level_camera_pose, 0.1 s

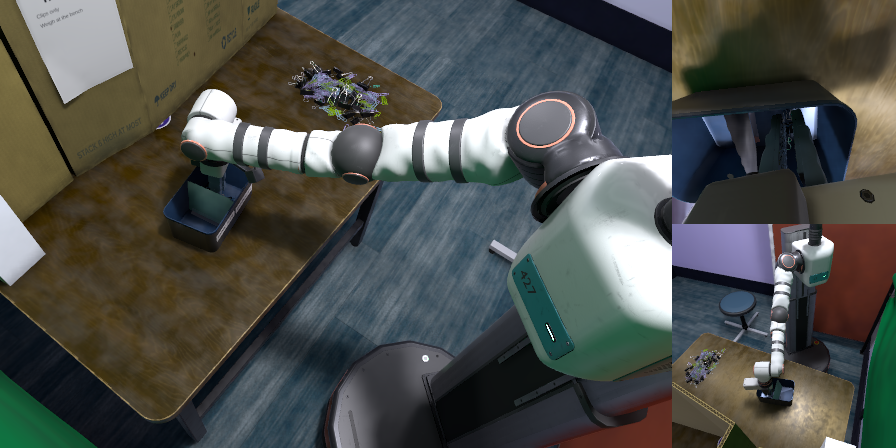R -135 787 583, -4 100 -1, 19 2 98, 11. Camera 822, 12 83 55, 99 -14 0
R466697396496600499519502598011

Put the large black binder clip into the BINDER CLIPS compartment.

R466697396496600498519502598022
